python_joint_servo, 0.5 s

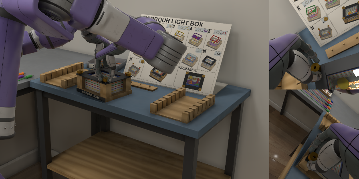R joints 78 30 -67 96 82 -67 -38, 447 8 90, 0 -2 -100, -6 100 -1, 20, tips 15 30 124, 24 64 125, 6 67 125, -10 40 66. L joints 58 22 -34 96 14 -84 40, 583 140 93, 1 -1 -100, -99 -12 -1, 20, tips 15 -29 124, 24 -64 125, 6 -65 125, -10 -40 66. Torso joints 457. Base. Camera -526 -816 503, 77 55 -34, 59 -81 2
right.servo_j([1.363, 0.521, -1.174, 1.672, 1.438, -1.165, -0.668])
right.gripper.move(0.020)
right.move_thumb(0.015, 0.030, 0.124)
right.move_index(0.024, 0.064, 0.125)
right.move_middle(0.006, 0.067, 0.125)
right.move_ring(-0.010, 0.040, 0.066)
left.servo_j([1.013, 0.384, -0.592, 1.682, 0.240, -1.470, 0.701])
left.gripper.move(0.020)
left.move_thumb(0.015, -0.029, 0.124)
left.move_index(0.024, -0.064, 0.125)
left.move_middle(0.006, -0.065, 0.125)
left.move_ring(-0.010, -0.040, 0.066)
torso.move(0.457)
base.move(0.000, 0.000, 0.000)

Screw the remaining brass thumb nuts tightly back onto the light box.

right.servo_j([1.247, 0.548, -1.085, 1.831, 1.132, -1.138, -0.218])
right.gripper.move(0.003)
right.move_thumb(0.015, 0.035, 0.123)
right.move_index(0.023, 0.063, 0.125)
right.move_middle(0.006, 0.064, 0.124)
right.move_ring(-0.010, 0.040, 0.063)
left.servo_j([1.032, 0.473, -0.593, 1.658, 0.510, -1.311, 0.362])
left.gripper.move(0.002)
left.move_thumb(0.016, -0.038, 0.122)
left.move_index(0.023, -0.059, 0.124)
left.move_middle(0.006, -0.061, 0.124)
left.move_ring(-0.010, -0.040, 0.063)
